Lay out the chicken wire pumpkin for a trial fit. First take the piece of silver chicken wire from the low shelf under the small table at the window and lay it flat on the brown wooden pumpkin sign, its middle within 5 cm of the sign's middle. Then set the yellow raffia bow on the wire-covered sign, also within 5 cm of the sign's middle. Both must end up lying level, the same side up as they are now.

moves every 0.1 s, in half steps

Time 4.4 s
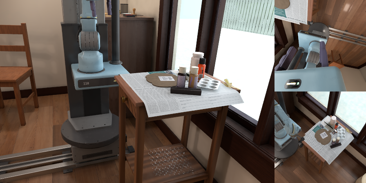C523 R457516495511599500430507429072e433454574

hold
R500504500
R500516500e500516500
R500530500e500532500
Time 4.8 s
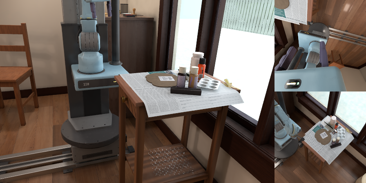C523 R457518495511599500430507429072e433455574

R500542500e500540500
R500550500e501540498
R500548500e501540498
R500540500e500540500
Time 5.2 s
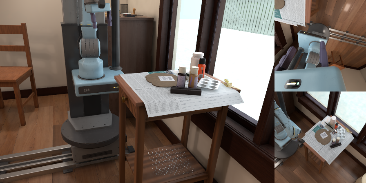C523 R457529495511599500430507429072e433464574

R500538500e500540500
R500540500e500540500
R500540500e500540500
R500540500e500540500
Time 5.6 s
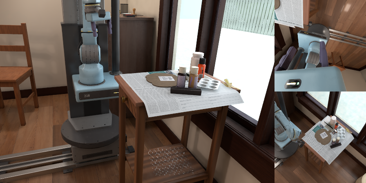C523 R457538495511599500430507429072e433473574

R500538500e500540500
R500536500e499542502
R500528500e499542502
R500516500e499528502
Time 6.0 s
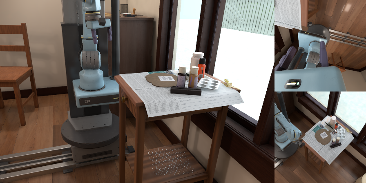C523 R457545495511599500430507429072e433482574

hold
hold
hold
hold
hold
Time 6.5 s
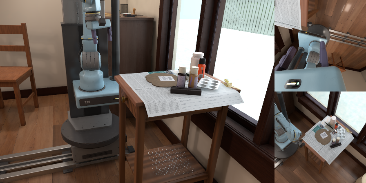C523 R457545495511599500430507429072e433483574

B500495500
B500483500
B500468499
B500456499
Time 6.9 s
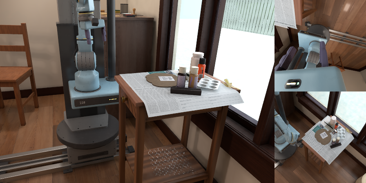C523 R448545492510599500430507429072e426483572

B500450499
B500449499
B500454500
B501465500
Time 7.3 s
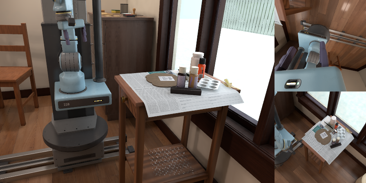C523 R427545485511599500429507429072e405483565

B501481500
hold
hold
hold
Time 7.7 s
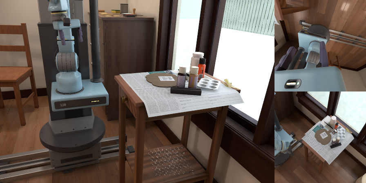C523 R425545484511599500429507429072e401483563

hold
hold
R516502518496488499500
R535504539490476500500
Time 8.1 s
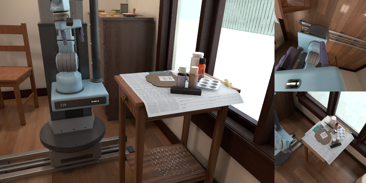C523 R426545485511599499432507427072e401483565

R551506558486464501500
R562510569483454502500
R567510576480452502500
R566510578481452505500
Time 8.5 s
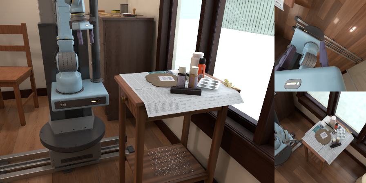C523 R439547499511599489458495409072e397485577

R567510579481450508500
R567508576481450508500
R568508575481452508500
R568508575481452508500
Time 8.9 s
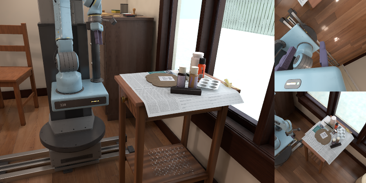C523 R457549519512597477500477403072e392487586

R568510577481452510500
R567512576481454513500e495498493
R569516573481454513500
R569520573480452515500
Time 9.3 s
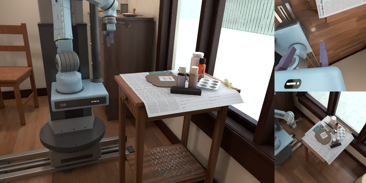C523 R472553536512594467537465414072e392487585

R571524571480452515500
R569530567482454516500
R556530552484464516500
R545526537487472513500
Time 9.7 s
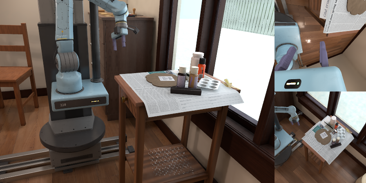C523 R485559549513590458565461435072e401484576

R539526532490474510500
R535526529491476511500
R535526526491478511500e582506376
R536528525490478510500
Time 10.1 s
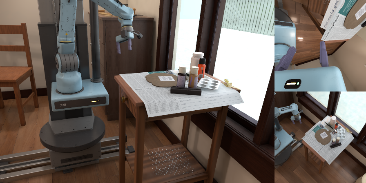C523 R492564554513588455577462448072e415484554

R535532529488478511500
R536536525490476512500
R542546527487470515500
R550558528483466520500
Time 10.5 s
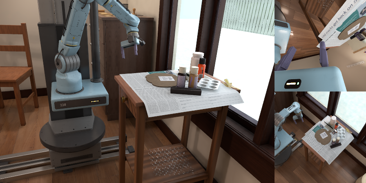C523 R501572560514585449589467468072e436490543

R552572528481464523500
R552580528480462525500
R550586521480460527500
R548590514480460530500
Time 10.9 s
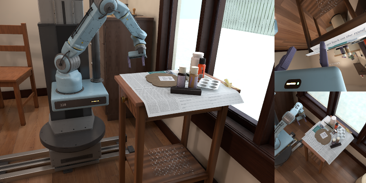C523 R513592566513578439599486504072e461503545

R543592507480462530500
R543594504480462530500
R538594501479464532500
R537598497479464535500
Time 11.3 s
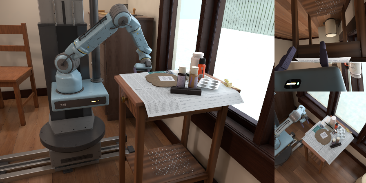C523 R522613567513571431594513531072e479518553

R535598495479466535500
R535598492479466535500e557584534
R534594494481468536500e550586534
R535596492479468537500e545588537
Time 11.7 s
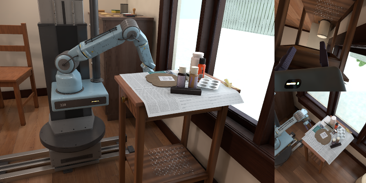C523 R530635566513563424575544549072e491537561

R536598491479470537500
R533596486481472539500
R532598480480472540500
R532596474480472540500
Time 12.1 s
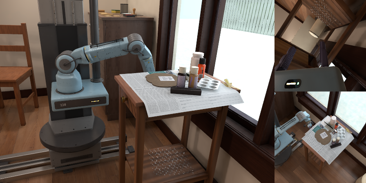C523 R537654563513556418551568554072e499558570

R532594467481474542500
R529590462481476542500
R527590455481476542500e508600506
R526588449481478542500
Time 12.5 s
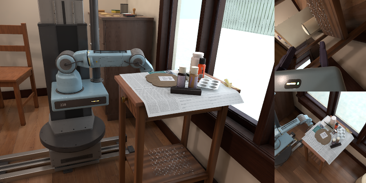C523 R544677553513545412510588547072e502580575

R524586439486484533500
R521578440491490521500
R518564447
R513548459500498503500
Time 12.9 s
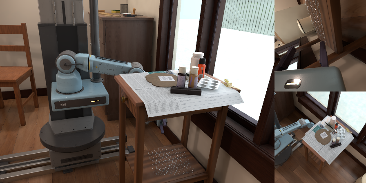C523 R548693542512541410495591541072e501601572

R508524475
R502508491
hold
hold
R501512486500502500460
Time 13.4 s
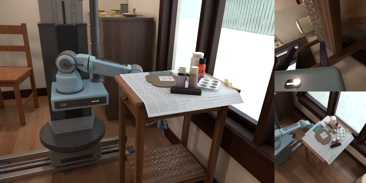C523 R549695540513542410494591541072e501604570

R504524470500502500460
R506536455500500500460
R508538450500498500462
R505540447
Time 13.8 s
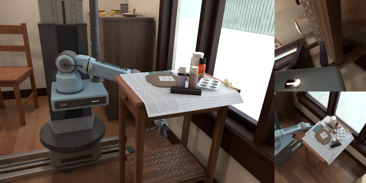C523 R550702531512542410494591541036e499612566

R507530451e491538464
R505518463
R504508470
R503502474
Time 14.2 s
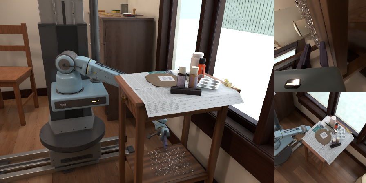C523 R551706522513542410494591541025e498618560

R502502476
R502500481
R501500486
R502500491
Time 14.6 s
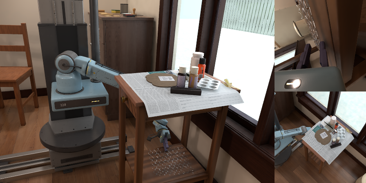C523 R551706518513542410494591541025e498618557

hold
hold
hold
R500500500500500500475
hold
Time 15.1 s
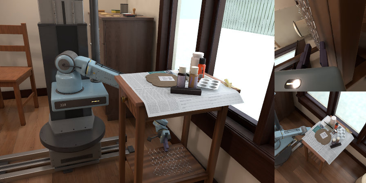C523 R551706517513542410494591541023e498618557

hold
hold
hold
R500500500
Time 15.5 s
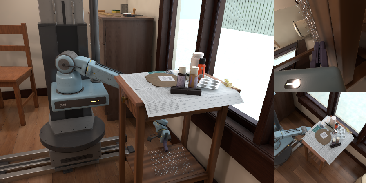C523 R552706517513542410494591541001e498618557

R500496500
R500490500
R500480503
R499472504
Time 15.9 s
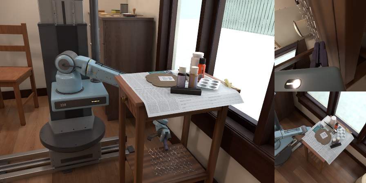C523 R551705517513542410494591541001e499615557

R499474504
R499488502
hold
hold
